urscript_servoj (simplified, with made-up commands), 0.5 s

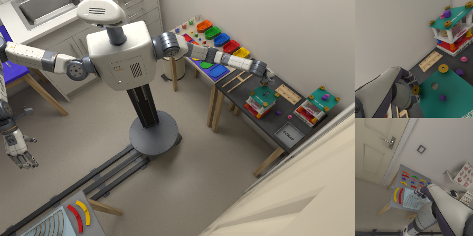R joints 41 123 -40 119 109 -46 8, 391 -487 404, 0 0 -100, 100 0 0, 96, tips 15 -12 123, 21 106 124, 4 106 125, -13 107 122, -28 104 102. L joints -18 46 47 93 11 -97 67, 262 748 167, 0 0 -100, 26 -97 0, 18, tips 15 -30 124, 23 -64 125, 6 -61 125, -10 -40 65, -21 -39 58. Torso joints 788. Base. Camera 891 60 1276, -46 9 -88, 30 95 -6
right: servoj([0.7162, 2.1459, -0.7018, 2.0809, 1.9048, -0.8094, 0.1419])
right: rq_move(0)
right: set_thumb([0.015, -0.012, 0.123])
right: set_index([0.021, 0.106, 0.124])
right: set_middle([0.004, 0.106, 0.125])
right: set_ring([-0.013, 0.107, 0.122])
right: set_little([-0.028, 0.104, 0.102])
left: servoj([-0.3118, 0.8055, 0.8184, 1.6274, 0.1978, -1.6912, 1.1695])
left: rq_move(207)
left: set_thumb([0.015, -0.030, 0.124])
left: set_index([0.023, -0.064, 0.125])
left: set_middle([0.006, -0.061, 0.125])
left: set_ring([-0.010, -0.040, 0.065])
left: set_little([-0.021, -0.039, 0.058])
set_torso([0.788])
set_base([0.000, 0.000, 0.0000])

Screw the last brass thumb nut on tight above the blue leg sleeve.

right: servoj([0.7145, 2.1451, -0.7007, 2.0804, 1.9034, -0.8096, 0.1428])
left: servoj([-0.6208, 0.7826, 1.0784, 1.5885, 0.8759, -1.1752, 0.1062])
left: rq_move(247)
left: set_thumb([0.016, -0.041, 0.121])
left: set_index([0.022, -0.058, 0.124])
left: set_middle([0.006, -0.056, 0.124])
left: set_ring([-0.010, -0.040, 0.059])
left: set_little([-0.020, -0.040, 0.054])
set_base([0.000, 0.000, -0.0003])
